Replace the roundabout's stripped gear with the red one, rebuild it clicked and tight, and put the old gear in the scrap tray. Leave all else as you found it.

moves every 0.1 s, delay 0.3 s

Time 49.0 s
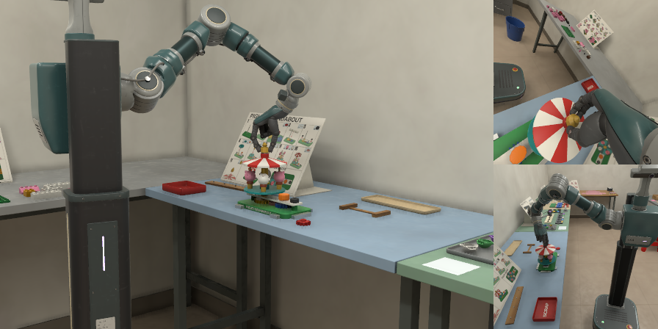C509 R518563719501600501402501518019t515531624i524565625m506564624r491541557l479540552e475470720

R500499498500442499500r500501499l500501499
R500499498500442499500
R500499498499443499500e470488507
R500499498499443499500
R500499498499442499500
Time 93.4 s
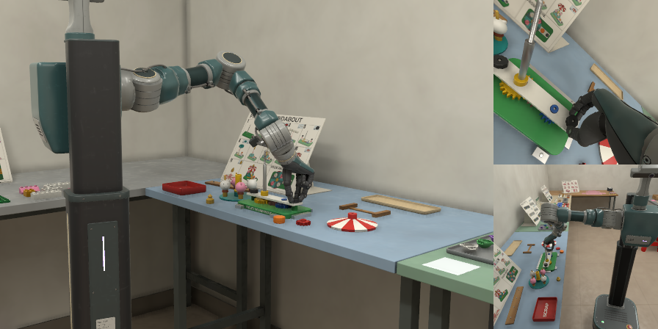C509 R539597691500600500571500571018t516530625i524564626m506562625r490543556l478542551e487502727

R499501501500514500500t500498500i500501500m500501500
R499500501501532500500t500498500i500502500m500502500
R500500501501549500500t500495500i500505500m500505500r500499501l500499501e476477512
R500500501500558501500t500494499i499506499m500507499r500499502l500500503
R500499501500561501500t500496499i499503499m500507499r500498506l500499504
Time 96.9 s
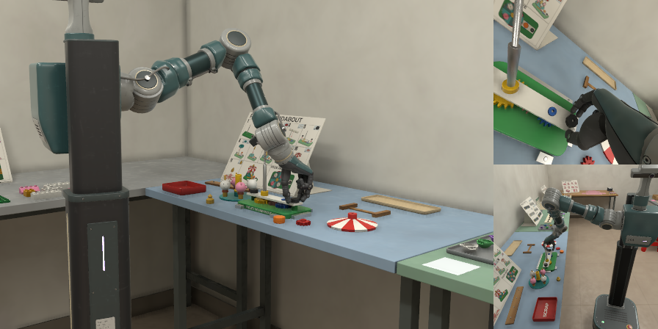C509 R539597691500600500586500551033t515523625i524571625m506571626r491540566l479539560e490485716

Rt500503500i500498500m500497500
Rt500506500i500496500m500494500
Ri500496500
Rt500505500i500496500m500494500
Rt500505500i500496501m500499500
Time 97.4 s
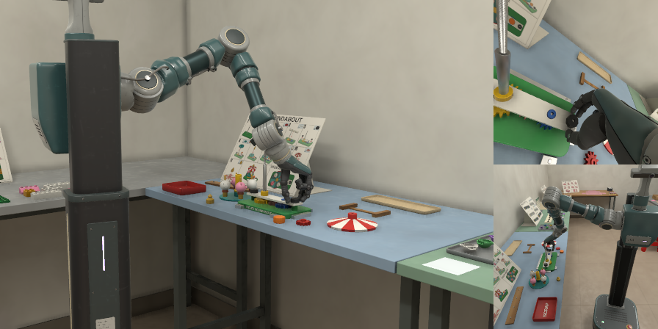C509 R539597691500600500587500549027t515526625i524569625m506567626r491540566l479539560e490485716

Rt500500499i500496500
Rt500504498i500499499m500496498
Rt501511497i499496498m500493497r499500498l500500498
R499500499500496500500t501514497i499495498m500492497r500500497l501500497
R500499500500477499500t501513497m500493498r500500497
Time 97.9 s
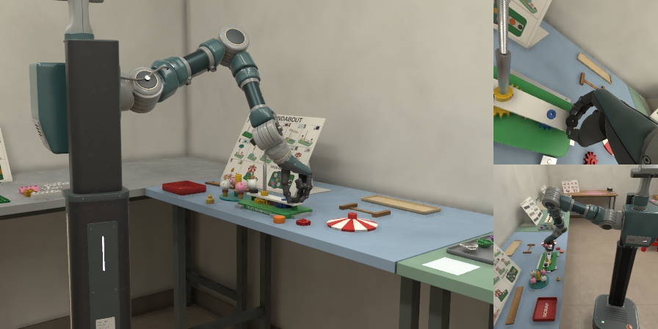C509 R539597692500600500587500549022t515528624i524565626m506565626r491540566l479539560e490485716

R502499500500457499500r500500497l501501497
R502500500500445500500r500500497
R501500500500441500500t500515496i499494499r500500497l500500498
R500499500500440500500t499517495i499493498m500494497r500500497l500500498
R499499500500440499500m500493497l500500498
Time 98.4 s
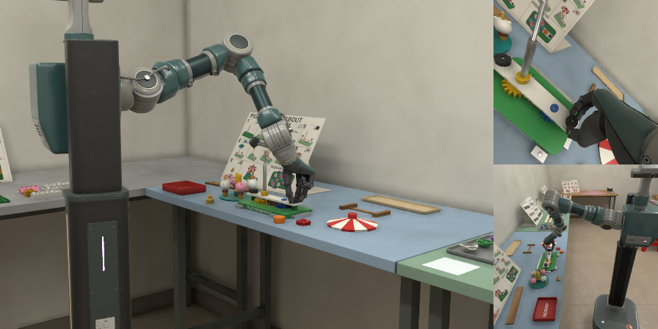C509 R540597691500600500551500586019t517529624i524565625m506562625r490540561l479540555e495492714

R499500500500440499500i499492498r500501498l500501498
R499500500500440500500l500501498
R499500499499440500500r499501499
R499500499499440500500
R499499499500440499500r500501499l500501499
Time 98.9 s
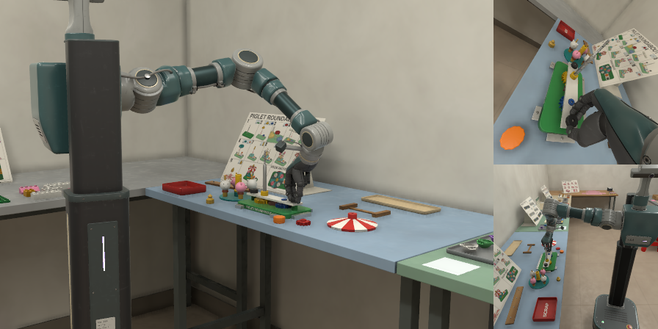C509 R540597692500600500446500584019t516530624i524565625m506563625r491541558l479541552e501503710

R500499499500440499500
R500500499499440499500
R500500499499440499500r499501499
R500499499499440499500e485483514
R500499499499440499500
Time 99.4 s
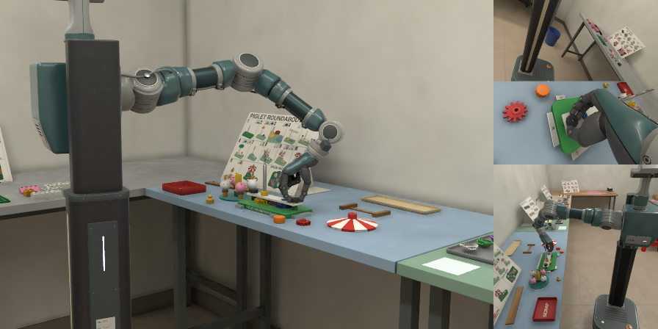C509 R539597692500600501401500490019t515531624i524565625m506564625r490542556l478542551e499502713

R500500499499440499500
R500499498499440498500
R500499499499440498500
R500499499499440499500
R501499499500440499500
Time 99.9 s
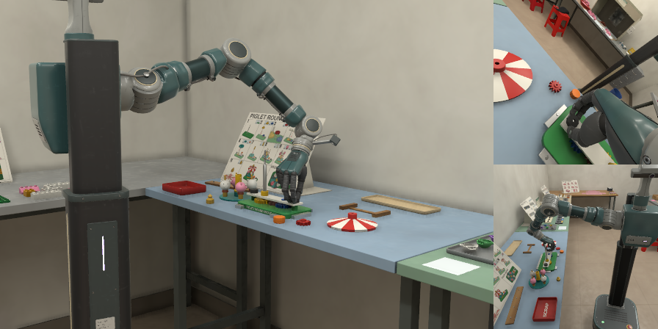C509 R539597692500600501464501407019t514530624i524565625m506564626r490542556l478542551e487491722

R501499499500440498500
R500499499500440498500
R500499499500440499500t504517495i499494498r500501500
R500499499500440499500
R500500500501440499500
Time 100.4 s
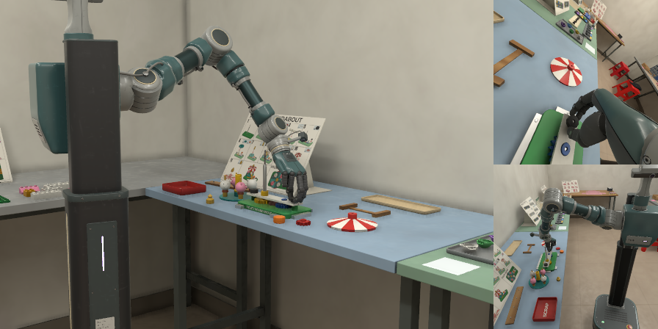C509 R539597692500600500567500425019t513529624i523564625m506563625r490542556l478542551e474484729

R500500500501440499500e516530502
R499499500501441499500
R499499500501441499500
R499500500501444499500
R498499500502464500500
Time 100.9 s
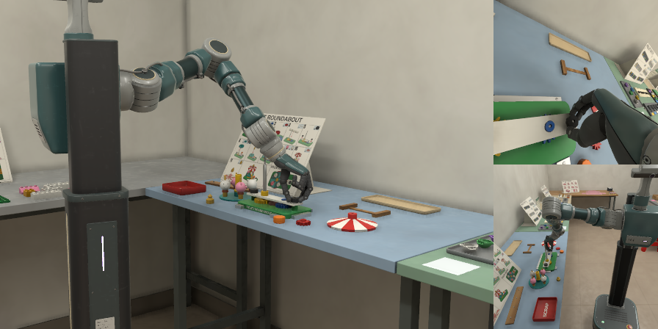C509 R539597691500600499597500526019t515529624i523564625m506563625r490543556l478542551e478496731

R498499500
R498499500501498500500
hold
Rt500517495i499492498
Rt500513496i499494498m500494498
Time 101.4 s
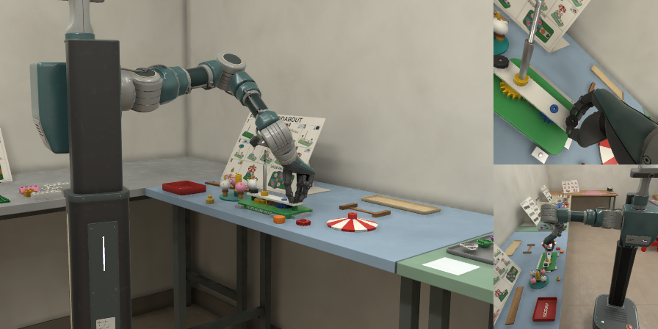C509 R540597691500600500569500572019t516530624i523565625m506563625r490543556l478542551e487503727

R499500501500502500500t500504499i500498499m500498499
R499501501500504500500t501499500i500501500m500501500
R499501501501507500500t501499500i500501500e499495500
R499500501501514500500t501499500i500502500m500502500
R500500501500532500500t501498500i500503500m500502500
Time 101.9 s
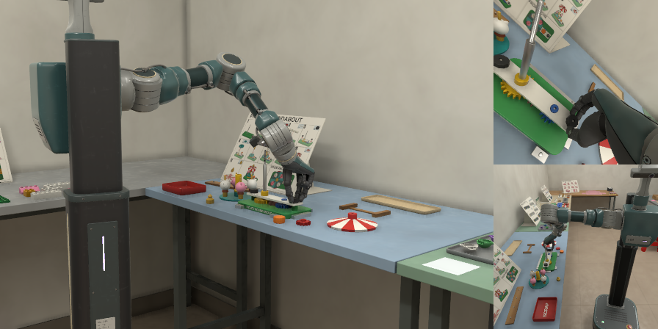C509 R540597691500600500571500571021t516529624i523566625m506564625r490543556l478542551e487503727

R500500501500549500500t500495500i500505500m500506500r500499501l500499501
R499499500500557500500t500495500i500503500m500506500r500500503e471474514
R499499499500560500500t499497500m500506500r500499504l501498505
R499499499500560501500m500502500r500497505l501499503
R500499500500560500500r500498506l501499505
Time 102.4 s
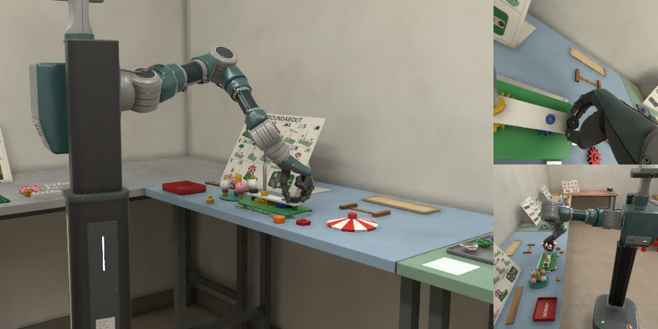C509 R540597692500600500599500516032t516523625i523571625m506570625r490542557l478541552e477495732

R500499499500560500500t501501500m500499500r500499505l500499504
R499499499500560500500l500499504e514491486
R499500499500560501500t500501500r500500502
R499500500500560501500
R499499499501560501500
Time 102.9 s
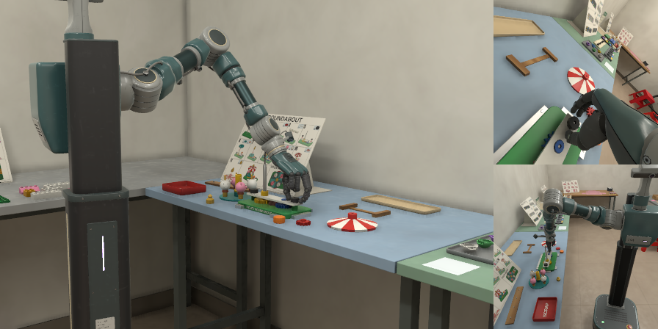C509 R540597692501600501561500420034t515522624i523571625m506571625r490540565l478539559e475483728

R499499499501560501500
R499500499501560502500
R499500499501560502500
R499500498501560501500
R498500498501559501500
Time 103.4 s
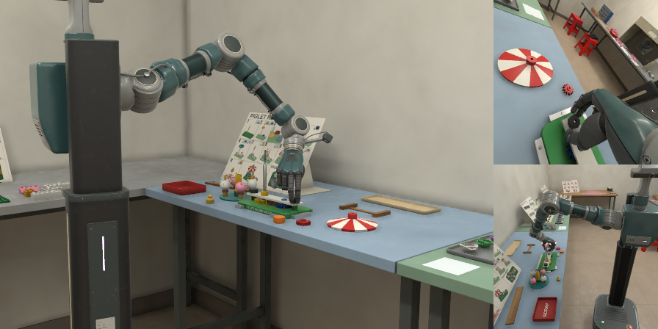C509 R540597692501600500458500409033t515523624i523571625m506571625r490540566l478539560e488491721

R498500498501559501500
R499499499501560501500
R499499499501560501500
R499500499502559500500
R498500499502559500500
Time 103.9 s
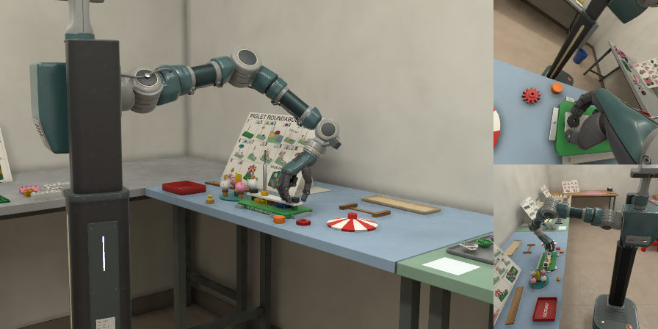C509 R540597692500600499400500493033t515523624i523571625m506571625r490540566l478539560e500502712

R498499499501560500500
R499499499501560500500
R499499500501560500500
R498499500501559500500
R498499500501559500500
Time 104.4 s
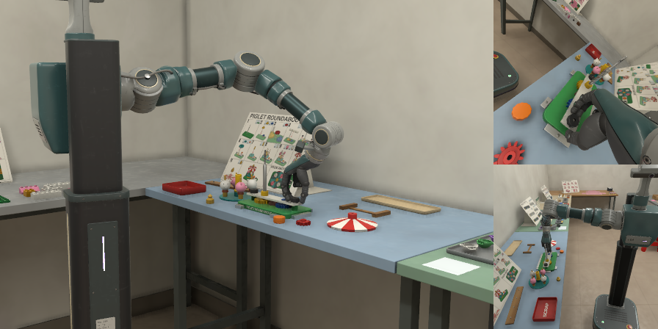C509 R540597691500600500456500590033t515523624i523571625m506571625r490540566l478539560e501502710

R499499500501559500500
R499499500501559500500
R498499500500559500500
R498499500500555500500
R497499499500535500500
